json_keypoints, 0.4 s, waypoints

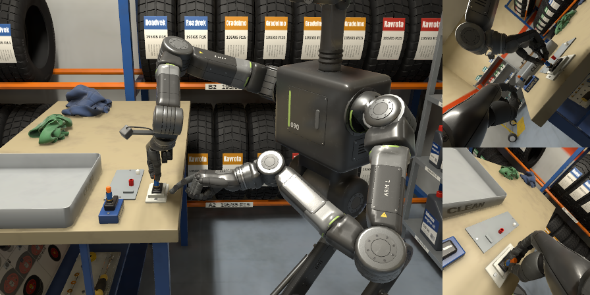R 456 -191 71, 0 0 -100, -19 -98 0, 4, tips 15 36 124, 24 54 126, 6 55 125, -10 42 57, -22 41 52. L 440 2 60, 55 -17 -82, -62 58 -53, 0, tips 32 -78 95, 29 -110 122, 5 -40 64, -10 -38 59, -22 -37 55. Base. Camera 858 812 580, -49 -79 -37, -85 52 1
{"right": {"points": [455.4, -190.3, 191.1, 458.0, -179.1, 71.0, 453.5, -202.6, 71.1], "thumb": [14.7, 35.6, 124.5], "index": [23.9, 54.3, 126.3], "middle": [6.0, 54.7, 125.4], "ring": [-9.9, 42.4, 57.1], "little": [-21.7, 41.0, 52.5]}, "left": {"points": [374.4, 21.7, 158.9, 433.9, 7.6, 55.2, 446.3, -4.0, 65.8], "thumb": [32.4, -77.7, 94.5], "index": [28.9, -110.0, 121.6], "middle": [5.4, -39.8, 64.2], "ring": [-9.9, -37.6, 58.6], "little": [-22.1, -37.2, 54.8]}, "base": [0.0, 0.0, 0.000]}

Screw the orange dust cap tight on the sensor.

{"right": {"points": [454.2, -190.7, 192.5, 448.0, -177.7, 72.5, 461.4, -204.3, 72.6], "thumb": [14.7, 33.1, 124.6], "index": [24.0, 56.9, 126.4], "middle": [6.0, 58.3, 125.2], "ring": [-9.9, 42.6, 56.8], "little": [-21.6, 41.3, 52.8]}, "left": {"points": [373.7, 21.0, 159.9, 433.4, 6.9, 56.3, 445.8, -4.7, 66.9], "thumb": [32.4, -77.7, 94.4], "middle": [5.4, -39.8, 64.1], "ring": [-10.0, -38.1, 58.4], "little": [-22.0, -37.2, 54.7]}, "base": [-0.1, 0.0, 0.000]}
